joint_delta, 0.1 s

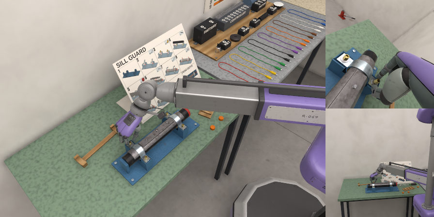R joints -30 87 246 33 -65 -66, 685 479 83, 7 2 -100, 6 100 2, 4, tips 15 30 121, 16 62 122, 6 36 85, -9 31 77, -18 32 69. Torso joints 668. Base. Camera 199 811 929, 45 -48 -75, -75 -66 -2

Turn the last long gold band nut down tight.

R503501514507465519499t500503500i500499500m500500500r500501499l501500500 B500500500
